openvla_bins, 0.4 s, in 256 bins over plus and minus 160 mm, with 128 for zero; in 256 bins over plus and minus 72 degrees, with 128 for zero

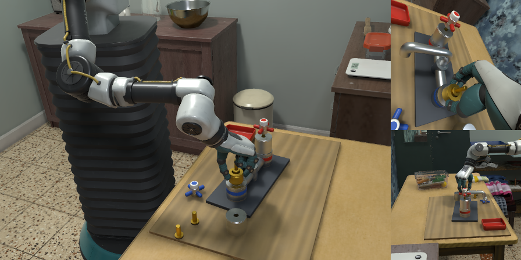R 101 106 982, 6 87 50, 92 -25 32, 30, tips 16 24 125, 24 69 126, 6 69 126, -10 42 56, -22 41 51. Base. Camera 682, -7 -86 -50

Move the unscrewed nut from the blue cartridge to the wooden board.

129 128 128 124 75 97 41 128 128 128 128 128 128 128 128 128 128 128 128 128 128 128 128 128 128
